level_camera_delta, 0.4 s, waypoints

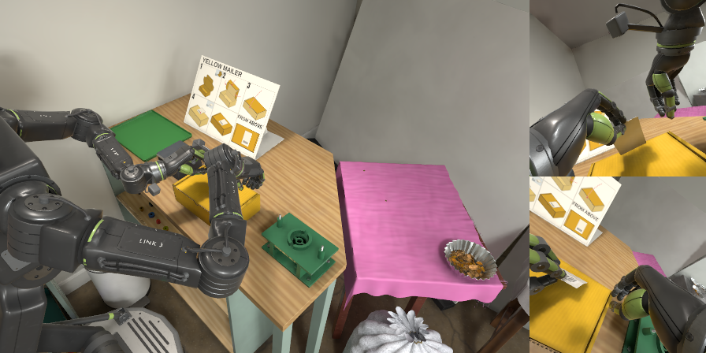R -64 730 784, -6 99 12, 64 -5 77, 6, tips 15 36 125, 21 57 125, 4 58 125, -12 58 121, -28 60 109. L -169 704 836, 76 58 28, -42 77 -48, 0, tips 15 -37 123, 23 -49 125, 7 -48 125, -10 -43 56, -22 -42 51. Base. Camera 883, 0 67 75, 100 0 0

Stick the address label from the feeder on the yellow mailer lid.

R496503505499496501501t500500500i500500500m500500500r500500500l500500500 L491521489502503502500t501491497i499504498m499504498r500500500l500500500
